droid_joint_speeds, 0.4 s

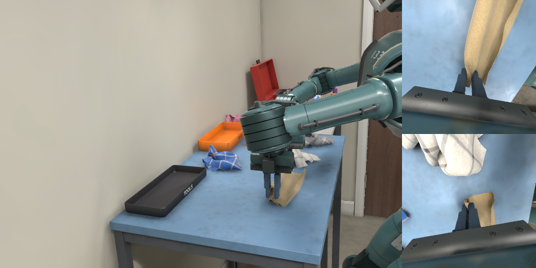R joints 70 37 -89 115 71 -86 -12, 370 -106 25, -1 1 -100, -100 0 1, 4. L joints 80 34 -101 114 75 -79 -8, 372 97 26, 1 0 -100, -100 2 -1, 13. Torso joints 373. Base. Camera 142 1076 499, 39 -88 -28, -92 -39 -7

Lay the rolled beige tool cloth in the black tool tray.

[0.09, 0.00, 0.08, 0.02, 0.10, -0.09, -0.01, 1.00, 0.10, 0.02, 0.08, 0.02, 0.12, -0.09, -0.02, 0.94, 0.000, 0.000, 0.000, 0.000]
